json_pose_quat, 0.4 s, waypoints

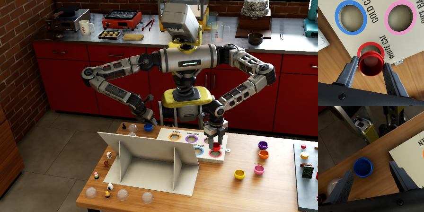R 188 -239 915, -37 31 -88, 63 77 0, 69. L 440 65 918, 0 0 -100, -50 87 0, 48. Base. Camera 1750 -257 2034, -83 4 -55, 9 99 -7
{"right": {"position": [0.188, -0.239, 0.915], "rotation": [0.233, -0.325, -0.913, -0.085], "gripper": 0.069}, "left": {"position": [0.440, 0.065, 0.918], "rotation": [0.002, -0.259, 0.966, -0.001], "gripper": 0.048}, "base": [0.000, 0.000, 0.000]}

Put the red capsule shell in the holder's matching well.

{"right": {"position": [0.161, -0.248, 0.910], "rotation": [0.261, -0.288, -0.918, -0.084]}, "left": {"position": [0.437, 0.063, 0.918], "rotation": [0.000, -0.258, 0.966, -0.002], "gripper": 0.038}, "base": [0.000, 0.000, -0.001]}
